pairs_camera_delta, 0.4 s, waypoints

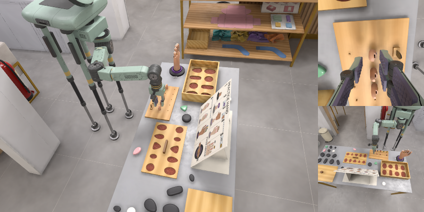R 1 -19 1406, 10 65 75, -94 -18 28, 30. Base. Camera 1125, -10 -65 -75

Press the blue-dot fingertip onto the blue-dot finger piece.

position x=+1 y=+23 z=+29 rotation rx=-0.1 ry=-0.5 rz=-0.6 | base forward=+0 left=+0 turn_left=+0.0
